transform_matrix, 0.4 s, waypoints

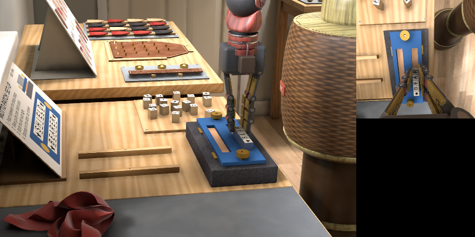R 361 330 74, 0 -1 -100, -99 -16 0, 18. Camera 527 1555 555, -2 -93 -36, -100 2 1
matrix: 0.157 -0.988 -0.002 0.361 -0.988 -0.157 -0.008 0.330 0.008 0.004 -1.000 0.074; gripper: 0.018

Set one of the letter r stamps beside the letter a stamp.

matrix: 0.156 -0.988 -0.005 0.360 -0.988 -0.156 -0.008 0.330 0.007 0.007 -1.000 0.072; gripper: 0.034
